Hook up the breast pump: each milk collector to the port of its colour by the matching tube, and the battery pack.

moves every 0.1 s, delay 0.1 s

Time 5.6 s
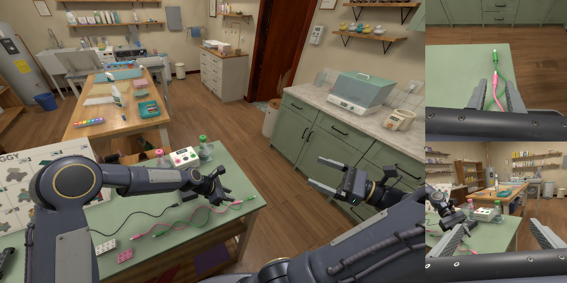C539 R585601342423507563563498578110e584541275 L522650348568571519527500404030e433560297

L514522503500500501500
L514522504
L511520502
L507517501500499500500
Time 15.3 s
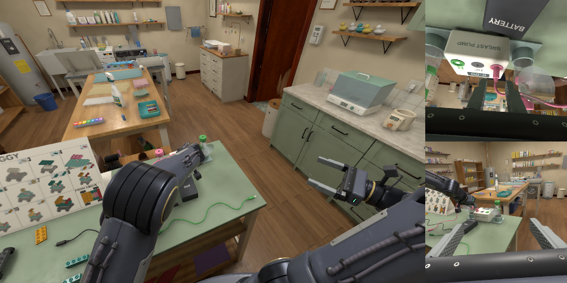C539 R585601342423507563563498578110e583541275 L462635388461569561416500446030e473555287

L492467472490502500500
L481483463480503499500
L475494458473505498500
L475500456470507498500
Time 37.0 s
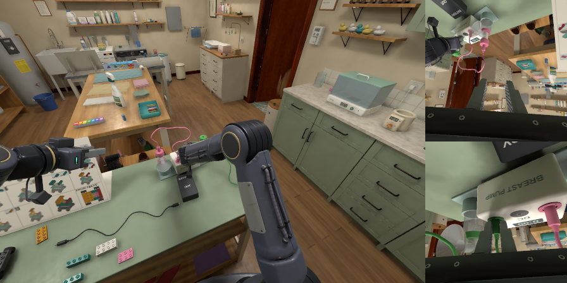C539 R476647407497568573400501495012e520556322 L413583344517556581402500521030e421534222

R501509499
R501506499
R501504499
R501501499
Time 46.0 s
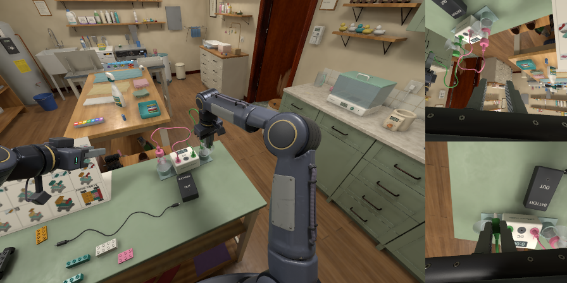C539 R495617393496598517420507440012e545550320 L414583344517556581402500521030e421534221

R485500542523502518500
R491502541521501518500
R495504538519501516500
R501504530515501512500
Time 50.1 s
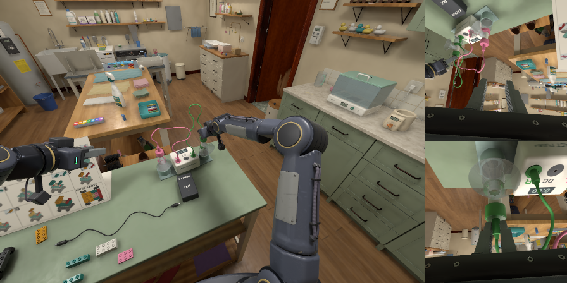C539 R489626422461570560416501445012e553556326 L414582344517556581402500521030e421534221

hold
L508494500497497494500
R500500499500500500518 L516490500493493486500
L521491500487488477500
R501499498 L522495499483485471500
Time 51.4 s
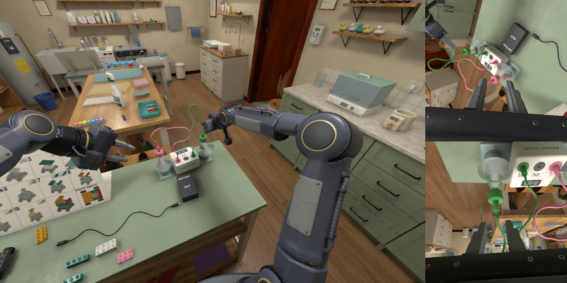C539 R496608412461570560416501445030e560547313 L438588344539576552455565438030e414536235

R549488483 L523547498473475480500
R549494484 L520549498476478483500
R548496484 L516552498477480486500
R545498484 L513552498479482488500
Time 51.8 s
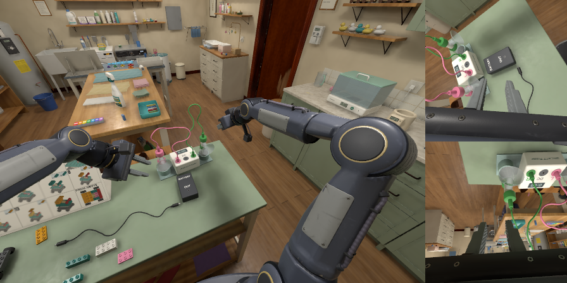C539 R514601405461570560416501445030e570543301 L447608344547580537500541409030e411539247

R536499487499501500500 L510548497483485491500
R526500490 L507544497487488493500
R513499494500500500500 L505540498490491496500
R505499498 L504536499493493497500e493514522
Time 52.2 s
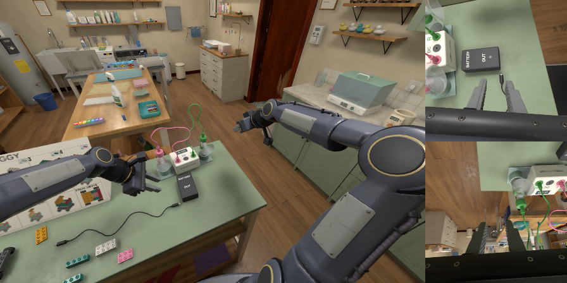C539 R530601400462570560416500446030e575540292 L452629343551582526526514404030e409543260

L504535499494495497500
L503535498495496498500
L503531498496496499500
L503524499497497499500
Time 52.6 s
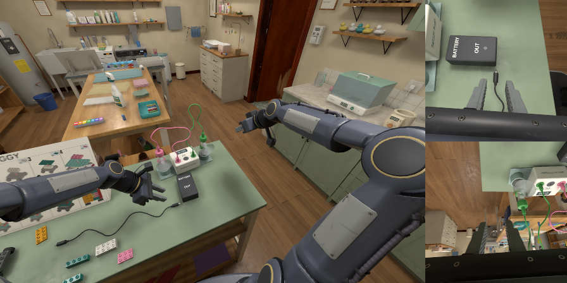C539 R532601400461570560416501446030e575540291 L454645343553582522534503406030e407549269

L501513499498498499500
L499504499
hold
hold
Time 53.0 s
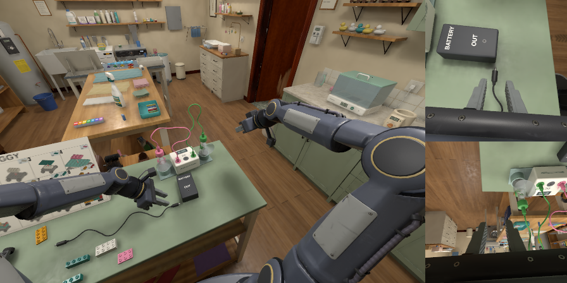C539 R532601400462570560416501446030e575540291 L455651343553582521538500407030e406552273

hold
hold
L505507501
L509515504500501500500
L512520505
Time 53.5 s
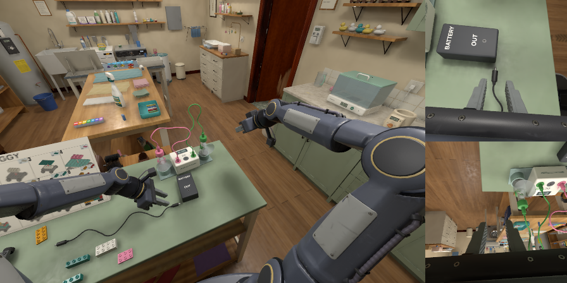C539 R531601400462570560416501446030e575540291 L455652343553582521537500407030e406553274

L511519505
L508517504501500500500
L505514502
L503512500
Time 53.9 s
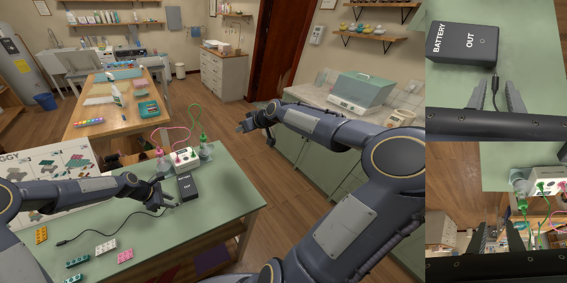C539 R531601400462570560416501446030e575540291 L460661346553582521536500407030e406558281

L502511500
L501509499
L500505499
hold
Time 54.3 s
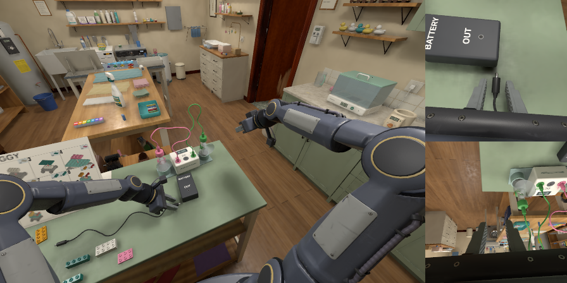C539 R531601400462570560416501446030e575540291 L461666346553582521536500407030e406561284

hold
L499500499500500500469
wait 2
L500499499
hold
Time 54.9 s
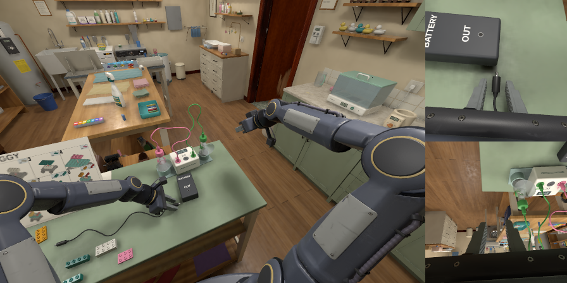C539 R532601400462570560416501446030e575540291 L461667346553582521536500407026e406562285

hold
hold
hold
L500486499
L502472500
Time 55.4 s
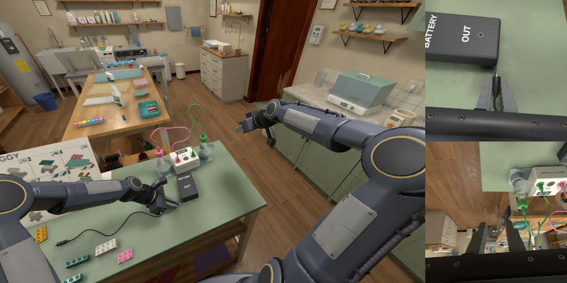C539 R531601400462570560416501446030e575540291 L461667346553582521536500407012e406562285

R500499498 L511462502501501501500
L520459506504503503500
L526462513513509509500
L525469519521515516500
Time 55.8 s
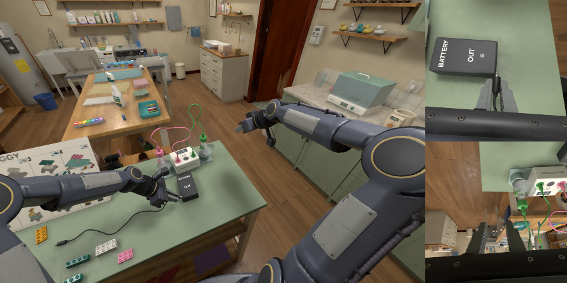C539 R531601400462570560416501446030e575540291 L465652348552582522535503406012e412553279

L523474524525518521500
L519478528526519523500
L516482532525520525500e540490503
L513485535523520528500e545494506
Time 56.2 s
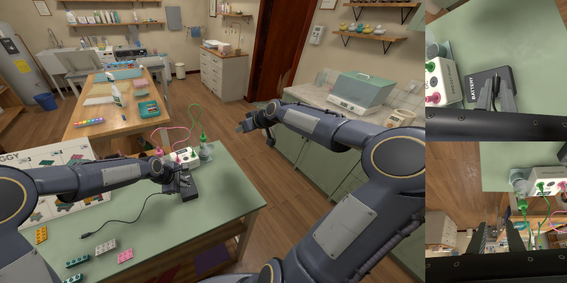C539 R531601400462570560416501446030e575540291 L475641358536585539504541409012e427545277

L508489536520518529500
L505491537519518531500
L501493538517518533500
L497495538515518535500
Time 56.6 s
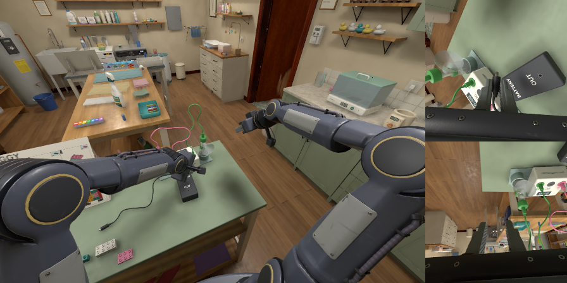C539 R531601400462570560416500446030e575540291 L479636374515581557459558430012e446544280

L492498538513516536500
L487500535511515536500
L483501532509514535500
L479502529507512534500
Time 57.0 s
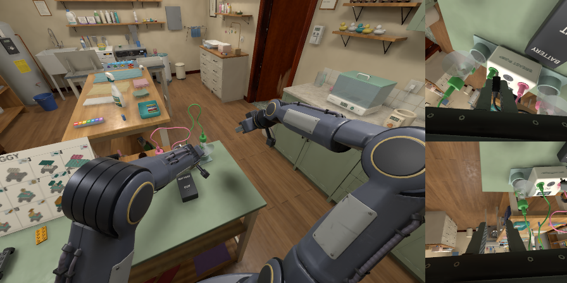C539 R531601400462570560416500446030e575540291 L476635390492570571418536455012e467550284

L478503524505508528500
L480503517503505520500
L486502509501502510500
hold
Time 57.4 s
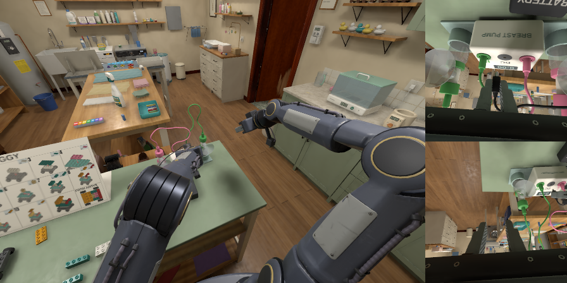C539 R531601399462570560416500446030e575540291 L469636401476558578405502469012e480560288

hold
hold
hold
hold
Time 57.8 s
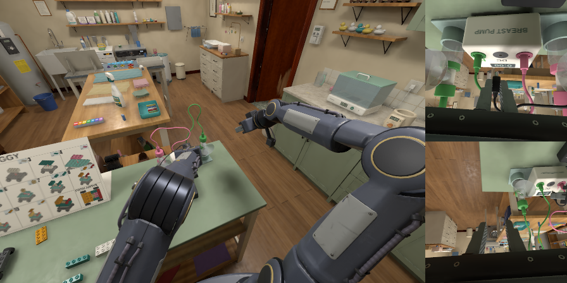C539 R531601399461570560416500446030e575540291 L467636402474557578405500469012e480561289

L498500498
L497500498
hold
hold
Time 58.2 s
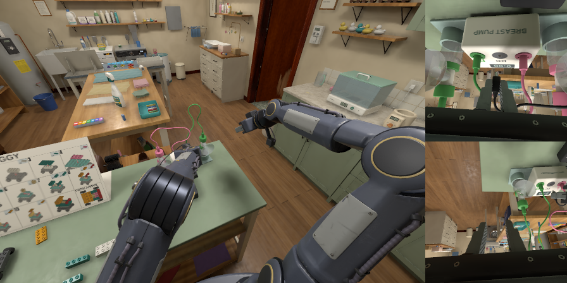C539 R531601399461570560416500446030e575540291 L467637401475557578405500469012e480561289

hold
L499500499
L499502499501500500500
L499504498
L499504498
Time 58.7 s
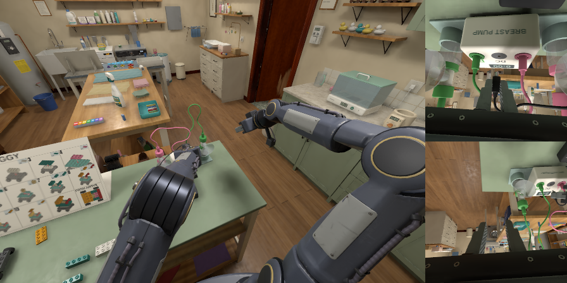C539 R531601399461570560416500446030e575540291 L467637401474557578405500469012e481561289

L499504498
L499504499
L499504499
L499504499501500500500
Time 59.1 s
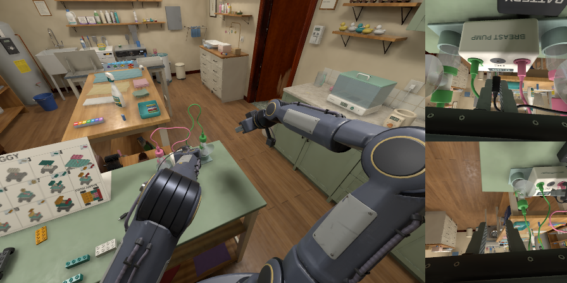C539 R531601399461570560416500446030e575540291 L466639401474557578405500469012e483563289

L499504498
L500504498
L499504498
L499505498
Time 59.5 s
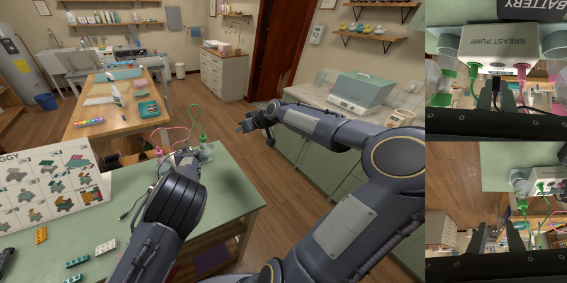C539 R531601399461570560416500446030e575540291 L466641401474556579405500469012e485565290

L499505499
L499504499
L499504499
L500504498
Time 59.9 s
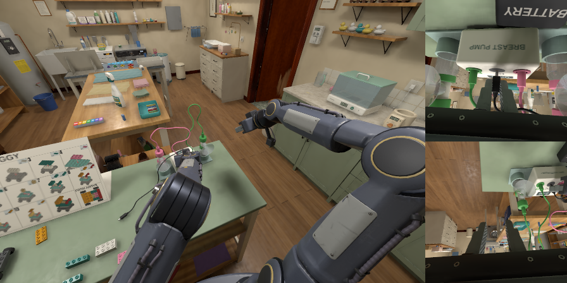C539 R531601399461570560416500446030e575540291 L466644401474556579405500469012e487567290

L499506498
L499507499
L499507499
L499509499
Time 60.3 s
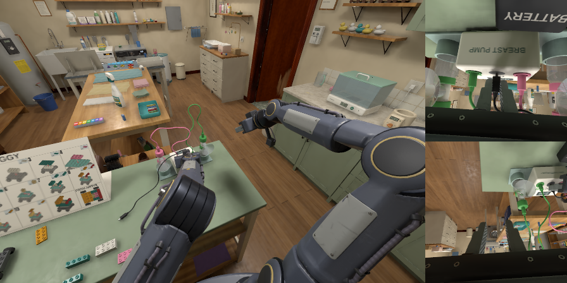C539 R531601400461570560416500446030e575540291 L466645401474555579405500469012e489569290

L499510499
L499512499
L499509499
hold
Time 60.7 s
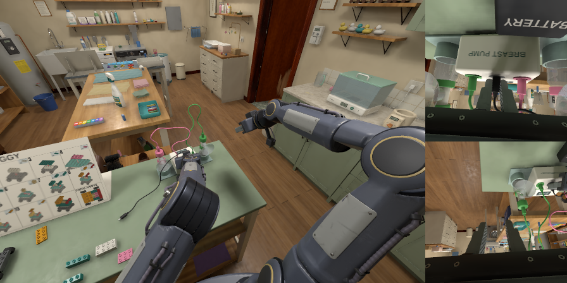C539 R531601400461570560416500446030e575541292 L466647402474555580405500469012e491571291

hold
L499505499
L499502499
L499500498
